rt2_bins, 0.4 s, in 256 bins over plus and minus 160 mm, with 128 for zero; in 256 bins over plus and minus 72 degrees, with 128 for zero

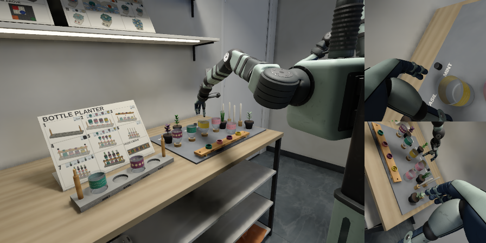R 389 -237 1132, 1 0 -100, 65 76 1, 81, tips 13 -10 103, 18 89 104, 3 90 105, -11 90 102. L 709 201 922, -1 1 -100, -100 -8 1, 77, tips 13 5 104, 20 -84 106, 5 -84 105, -8 -34 55. Base. Camera -389 629 1218, 93 -25 -28, -28 -96 -5

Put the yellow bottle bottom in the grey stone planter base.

0 128 128 128 128 128 128 0 128 128 128 128 128 128 128 128 128 128 128 128 132 122 122 127 129 126 13 128 128 128 128 128 128 128 128 128 128 128 128 128 128 128
